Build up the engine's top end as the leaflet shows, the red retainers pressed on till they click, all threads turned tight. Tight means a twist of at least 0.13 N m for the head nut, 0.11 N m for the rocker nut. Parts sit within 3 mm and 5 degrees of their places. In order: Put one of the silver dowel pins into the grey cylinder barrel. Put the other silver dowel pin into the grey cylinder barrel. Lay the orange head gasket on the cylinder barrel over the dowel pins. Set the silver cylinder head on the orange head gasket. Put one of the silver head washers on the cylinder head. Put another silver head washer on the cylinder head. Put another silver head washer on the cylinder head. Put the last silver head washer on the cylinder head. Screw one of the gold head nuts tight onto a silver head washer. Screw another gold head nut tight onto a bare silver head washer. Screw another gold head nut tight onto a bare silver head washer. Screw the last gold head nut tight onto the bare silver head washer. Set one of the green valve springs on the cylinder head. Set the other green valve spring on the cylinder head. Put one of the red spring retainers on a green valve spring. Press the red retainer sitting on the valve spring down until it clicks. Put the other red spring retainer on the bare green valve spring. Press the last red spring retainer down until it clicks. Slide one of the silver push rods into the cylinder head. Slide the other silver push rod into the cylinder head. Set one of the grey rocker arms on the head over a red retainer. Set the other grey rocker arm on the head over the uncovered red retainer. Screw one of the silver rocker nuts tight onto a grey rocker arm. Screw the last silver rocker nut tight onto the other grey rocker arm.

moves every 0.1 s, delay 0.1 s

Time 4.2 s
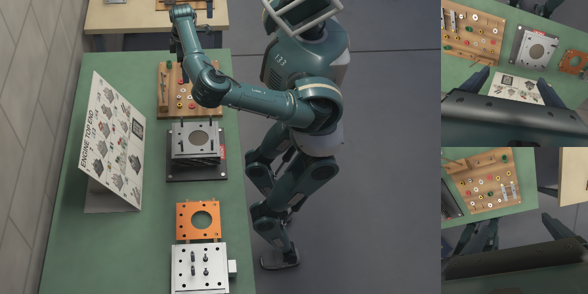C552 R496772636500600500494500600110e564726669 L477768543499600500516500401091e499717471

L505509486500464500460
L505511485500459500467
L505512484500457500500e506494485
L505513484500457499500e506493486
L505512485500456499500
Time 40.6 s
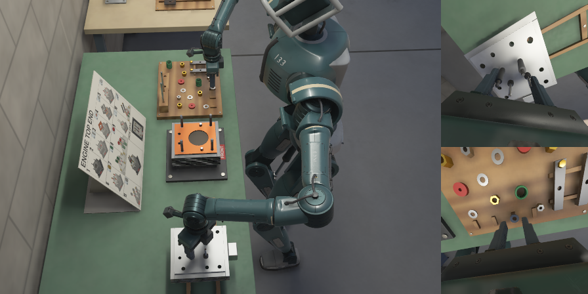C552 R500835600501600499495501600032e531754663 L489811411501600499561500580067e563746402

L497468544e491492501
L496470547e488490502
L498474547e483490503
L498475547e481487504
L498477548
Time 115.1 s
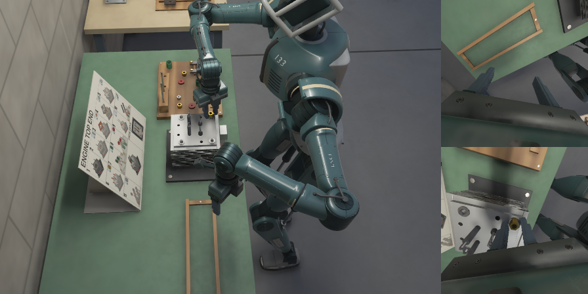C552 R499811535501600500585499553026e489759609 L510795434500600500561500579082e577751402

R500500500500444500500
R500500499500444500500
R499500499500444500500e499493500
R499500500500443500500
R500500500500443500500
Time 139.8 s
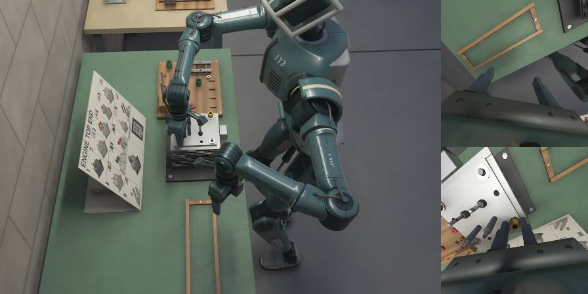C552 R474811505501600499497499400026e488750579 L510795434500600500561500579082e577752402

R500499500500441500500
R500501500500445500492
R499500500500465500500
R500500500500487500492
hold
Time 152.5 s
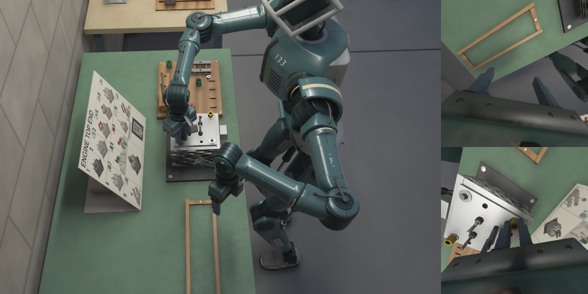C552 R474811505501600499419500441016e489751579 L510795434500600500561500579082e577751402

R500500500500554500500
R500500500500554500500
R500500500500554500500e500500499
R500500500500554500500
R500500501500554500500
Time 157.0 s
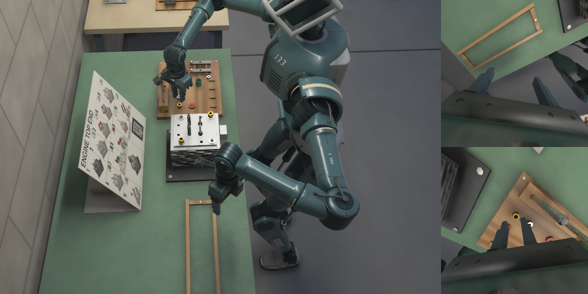C552 R467834575500600498421501561026e503761639 L510795434500600500561500579082e577751402

R499503501
hold
hold
R500507500501501500500
R500514500501502500500
R500517500500502499500
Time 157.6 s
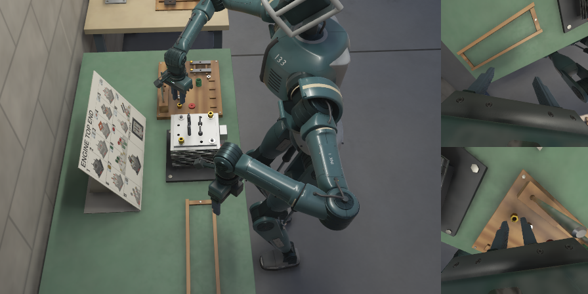C552 R467837575500600499421500562026e503762638 L510795434500600500561500579082e577751402

R500517500500502499500
R501514500
R500510500
R500505500
R500502500
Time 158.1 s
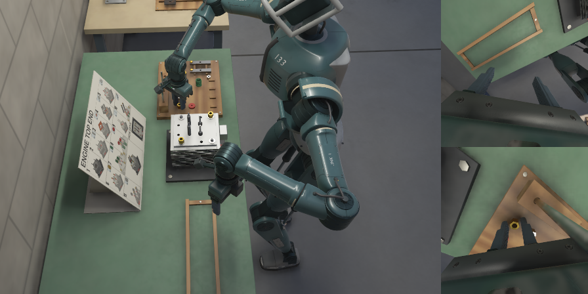C552 R467844575501600499422501563026e503765637 L510795434500600500561500579082e577751402

hold
R500500500500500501492
hold
R500500500500500500492
R500500500500500500492
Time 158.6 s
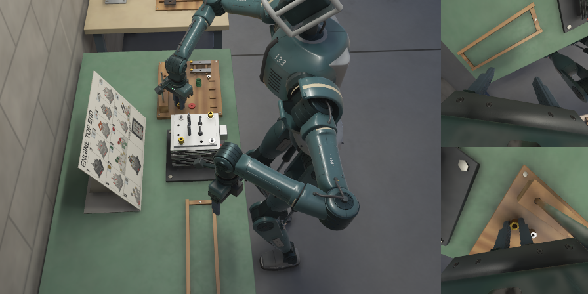C552 R467844575500600499422500563017e503766637 L510795434500600500561500579082e577751402

hold
hold
R500500500500500500493
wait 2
R501490497
R503481493500498500500
R506475487500486500500
R509473482500472499500
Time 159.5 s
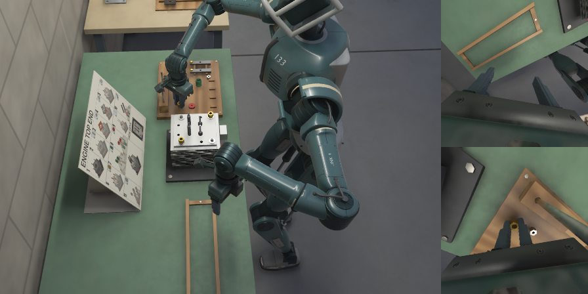C552 R468839573500600499420500560016e502763637 L510795434500600500561500579082e577751402

R510469477500461499500e490482491
R512467474500456500500
R513466472501455500500
R514466471501454500500
R513468472500454500500
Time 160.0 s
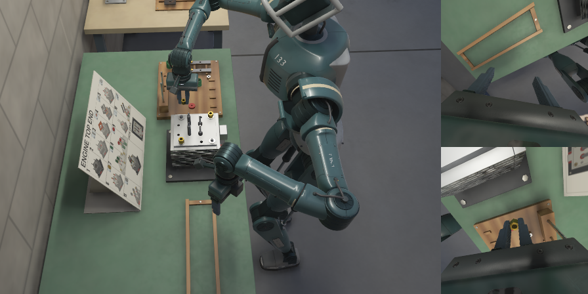C552 R474821560500600500401500489016e496754629 L510795434500600500561500579082e577751402

R514468471500453499500
R515469470500453499500e489481477
R514469469500454500500
R514470470500455500500
R515471469500454500500
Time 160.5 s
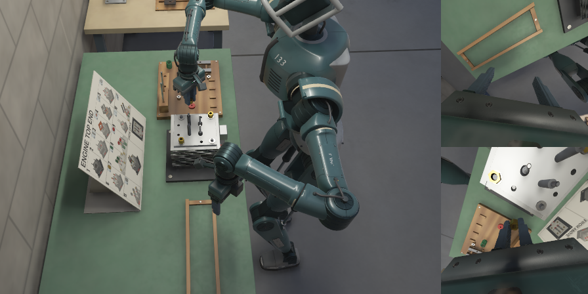C552 R482804544500600499445500417016e490745617 L510795434500600500561500579082e577751402

R516472468500453500500
R516474467500454500500
R516476465500454500500
R517478464500454499500e497489465
R518484463500454500500e499490462
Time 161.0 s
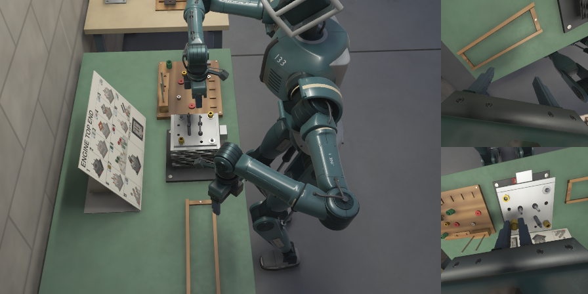C552 R490790526500600500528499404016e487739599 L510795434500600500561500579082e577751402

R519491462499453500500e501495460
R517507465499454500500e501506466
R514520470500455500500e502512469
R509528480500461500500
R505529489500467500500
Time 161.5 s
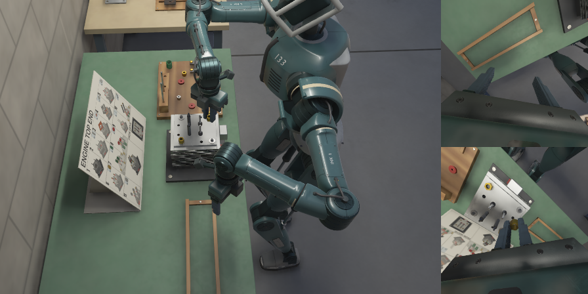C552 R499792508501600500590499457016e488742581 L510795434500600500561500579082e577751402

R502526496499480500500
R501521499499492500500
R500512500
R500503500500499500500
hold
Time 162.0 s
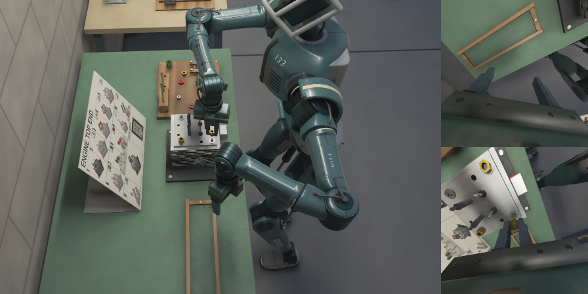C552 R500803506501600499598499481016e488747581 L510795434500600500561500579082e577751402

hold
R500505501500498500500
R500511501500495500500
R500513501500495500500
R500511501500496500500
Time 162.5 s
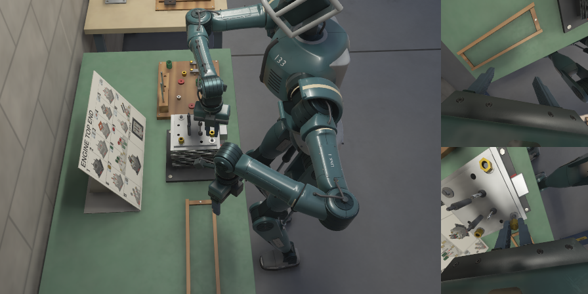C552 R500806507501600499599499486016e488749581 L510795434500600500561500579082e577751402

R500509500
R500507500
R500506500
R500504500500504500500
R500502500500524500500
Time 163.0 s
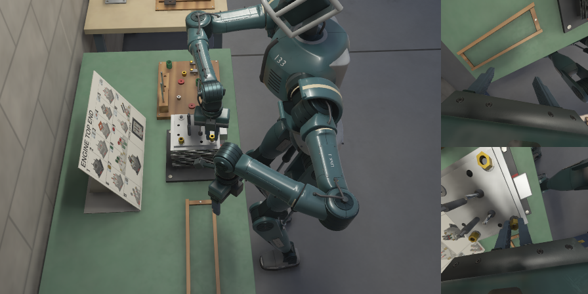C552 R500810507501600499599499488016e488751581 L510795434500600500561500579082e577751402

R500500500500545500500e500498500
R500500500500556500500
R500500500500558500500
R500500500500559500500
R500500500500558500500
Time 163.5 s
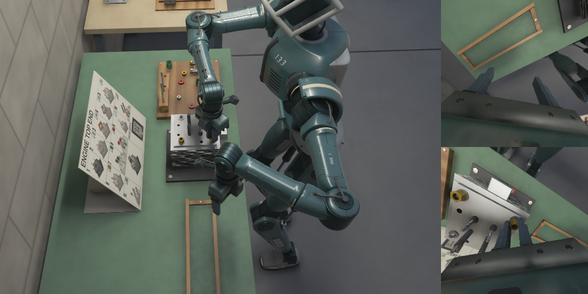C552 R500810507501600499554499416016e488752581 L510795434500600500561500579082e577751402

R500500500500558500500e500502501
R500500500500558500500
R500500500500558500500
R500500500500558500500e500502501
R500500501500558500500
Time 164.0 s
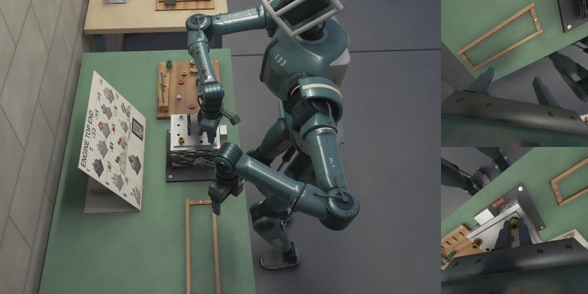C552 R500810507501600500452500412016e488754581 L510795434500600500561500579082e577751402

R500500501500559500500
R500500501500559500500
R500500501500558500500e500502502
R500500501500558500500
R501500501500559500500
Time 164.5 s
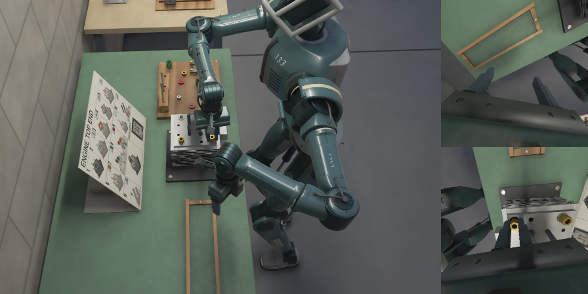C552 R500810507501600500400501501016e489756581 L509795434500600500561500579082e577750402

R501500501500559500500
R501500501500559500500e500503502
R501500501500559500500
R501500501500558500500
R501500501500558500500
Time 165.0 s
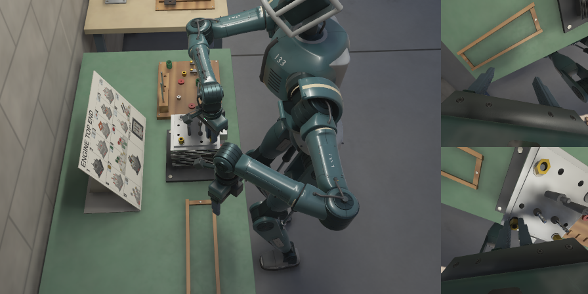C552 R500810507501600499455501589016e489759581 L510795434500600500561500579082e577751402

R502500501500557500500
R502500500500557500500e501505500
R502500500500559500500
R502500500500559500500
R502500500500555500500
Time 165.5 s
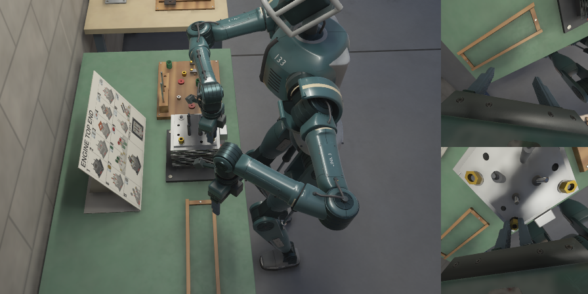C552 R500810507501600499557500582016e490763581 L509795434500600500561500579082e577750402

R501500500500533500500
R501500500500512500500
hold
hold
R501500500500500500510
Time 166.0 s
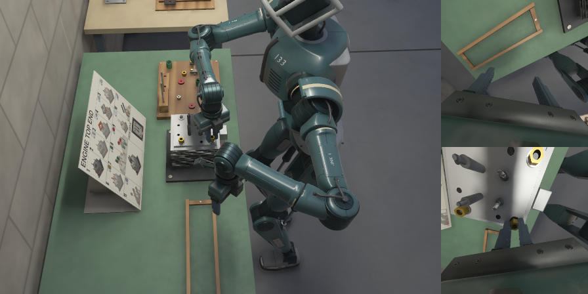C552 R500810507501600499586500552016e490764581 L510795434500600500561500579082e577750402

hold
hold
hold
R500500500500496500500
R500500500500475500500e498492501
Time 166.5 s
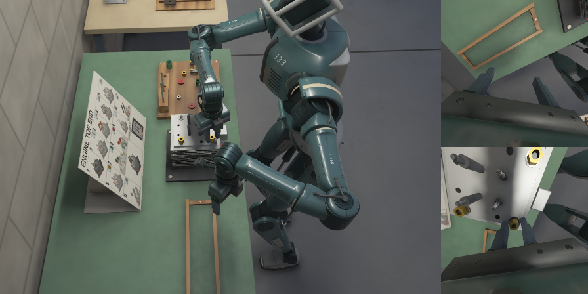C552 R500810507501600499585500552026e490764581 L510795434500600500561500579082e577750402

R500500500500454500500
R500500500500444500500
R500500500500441500500
R500500500500442500500
R500500500500441500500
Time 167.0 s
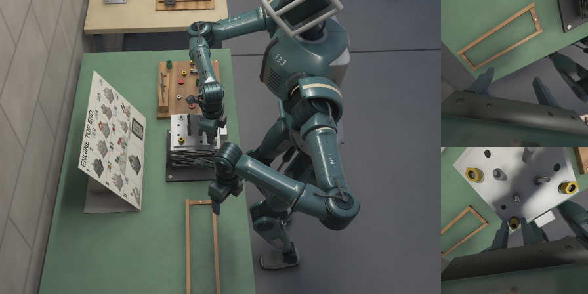C552 R500810507501600499514501599026e489760581 L510795434500600500561500579082e577751402

R499500500500440500500
R499500500500441500500e499492499
R500500500500441500500
R500500500500441500500
R500500500500442500500
